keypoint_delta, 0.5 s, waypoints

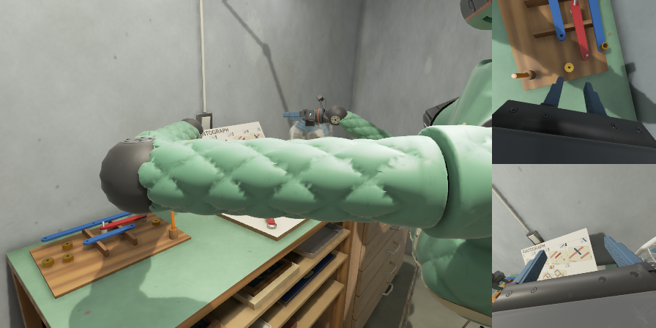R 201 163 1365, -92 7 40, 40 23 89, 110. L -257 352 898, -38 92 -14, -34 0 94, 39. Camera 1345, 0 28 96, 100 0 0

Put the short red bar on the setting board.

R501500501501499497498500498 L390521492499498450541498478
